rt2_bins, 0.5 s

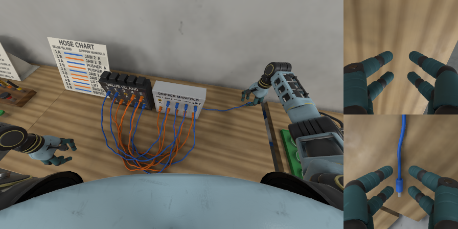R 539 -458 891, 0 0 -100, 93 38 0, 22, tips 19 -19 131, 19 19 131, -19 20 131, -19 -20 131. L 226 455 932, 1 0 -100, -100 8 -1, 23, tips 19 20 131, 19 -19 131, -19 -19 131, -19 19 131. Base. Head 0 60. Camera 120 0 1445, 51 0 -86, 0 -100 0

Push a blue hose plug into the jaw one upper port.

0 128 126 111 128 127 127 203 128 128 128 128 128 128 128 128 128 128 128 128 128 128 128 128 128 128 203 128 128 128 128 128 128 128 128 128 128 128 128 128 128 128 128 128
